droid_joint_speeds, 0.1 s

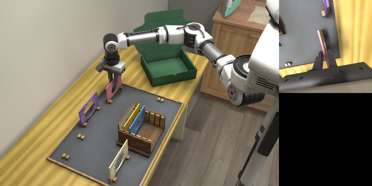R joints 41 93 -95 82 93 -86 -55, 831 -3 102, 1 0 -100, 100 10 1, 16. Torso joints 675. Base. Camera 167 854 1052, 37 -62 -69, -85 -52 0

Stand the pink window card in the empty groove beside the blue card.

[0.00, 0.00, 0.00, 0.00, 0.00, 0.00, 0.00, 0.97, 0.000, 0.000, 0.000, 0.00]
